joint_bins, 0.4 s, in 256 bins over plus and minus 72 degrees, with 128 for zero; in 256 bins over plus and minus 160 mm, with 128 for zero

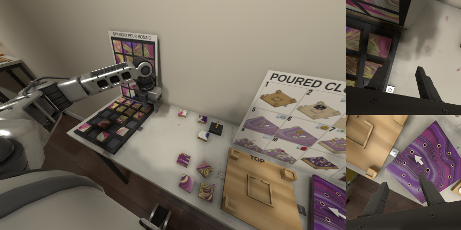R joints 78 87 -71 133 -85 96 3, 297 -324 132, 0 0 -100, 69 -72 0, 58. L joints 63 58 -62 98 75 -94 38, 462 314 60, 4 0 -100, 4 -100 0, 49. Torso joints 377. Base. Head 25 44. Camera 115 35 434, 65 30 -69, 42 -91 0

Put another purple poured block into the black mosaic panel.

128 128 128 128 128 128 128 134 137 97 122 113 112 128 152 134 127 128 128 128 128 128
